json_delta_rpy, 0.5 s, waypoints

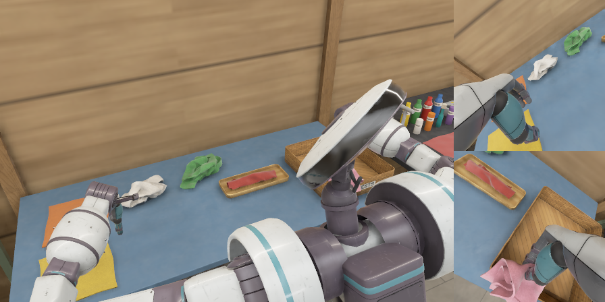R 690 -499 942, -53 1 -85, 85 0 -53, 1, tips 14 38 154, 30 56 153, 8 63 156. L 727 456 967, 0 0 -100, -100 0 0, 60, tips 21 -18 153, 30 -98 154, 6 -98 155. Base. Camera -342 420 1898, 78 -30 -55, -38 -92 -4

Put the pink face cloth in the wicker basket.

{"right": {"position": {"x": 63.1, "y": -8.7, "z": -46.3}, "rotation": {"roll": -0.5, "pitch": 5.8, "yaw": 0.3}, "grip": 0.00, "thumb": {"thumb_x": 11.4, "thumb_y": 41.3, "thumb_z": -15.8}, "index": {"index_x": -1.6, "index_y": -16.4, "index_z": -8.4}, "middle": {"middle_x": -1.1, "middle_y": -13.6, "middle_z": -7.2}}, "left": {"position": {"x": -0.7, "y": 0.0, "z": 0.5}, "rotation": {"roll": -0.1, "pitch": -0.1, "yaw": 0.0}, "thumb": {"thumb_x": 0.1, "thumb_y": 0.3, "thumb_z": 0.0}, "index": {"index_x": 0.0, "index_y": -0.1, "index_z": 0.0}, "middle": {"middle_x": 0.0, "middle_y": -0.1, "middle_z": 0.0}}, "base": {"forward": -0.1, "left": 0.0, "turn_left": 0.0}}
